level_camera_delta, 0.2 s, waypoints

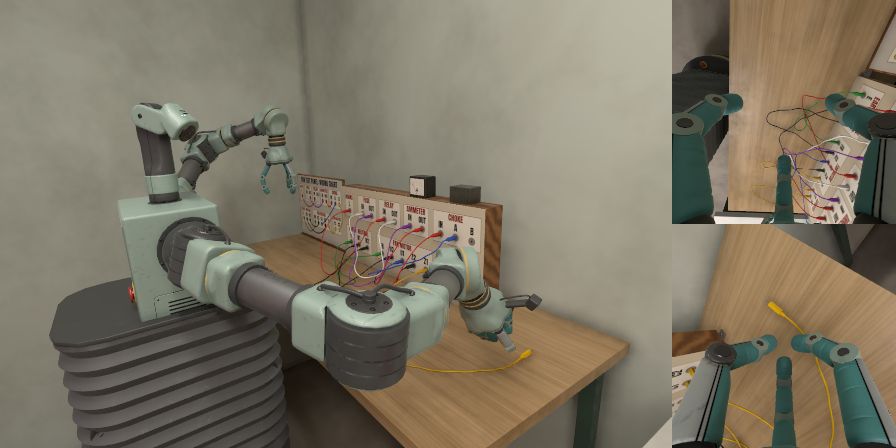R 318 427 691, 52 78 35, -65 63 -42, 19, tips 0 -17 147, 15 9 146, -15 9 147. L -200 179 1316, 2 100 6, 29 -7 96, 94, tips 0 55 146, 48 -28 147, -48 -27 147. Base. Camera 1330, -1 24 97, 100 6 0

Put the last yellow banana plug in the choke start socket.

R534531517499500500501t500500500i500500500m500500500 L500500500500500500501t500499500i500500500m500500500 B500500500
